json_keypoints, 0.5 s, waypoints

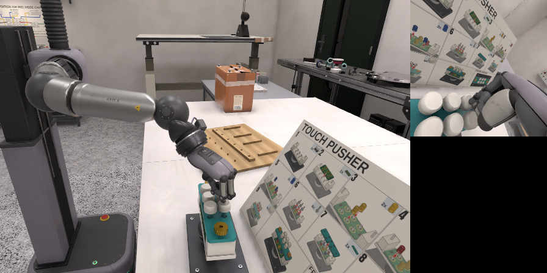R 488 -643 894, 10 -6 -99, 67 -74 11, 0, tips 18 37 67, 15 38 104, 5 37 63, -8 34 55. Base. Camera 362 -1067 1220, 19 90 -39, 98 -20 2
{"arm": {"points": [475.6, -636.7, 1013.2, 481.2, -636.1, 892.9, 494.5, -650.8, 895.1], "thumb": [17.9, 37.2, 67.3], "index": [14.9, 38.4, 104.0], "middle": [5.1, 36.5, 62.5], "ring": [-8.4, 33.7, 55.4]}, "base": [0.0, 0.0, 0.000]}

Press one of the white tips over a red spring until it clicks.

{"arm": {"points": [473.6, -637.1, 999.9, 478.0, -636.2, 879.6, 491.4, -650.9, 881.6], "thumb": [17.9, 37.3, 67.2], "index": [13.8, 40.8, 105.1], "middle": [5.0, 36.2, 62.6], "ring": [-8.6, 33.8, 55.6]}, "base": [0.1, 0.2, 0.000]}
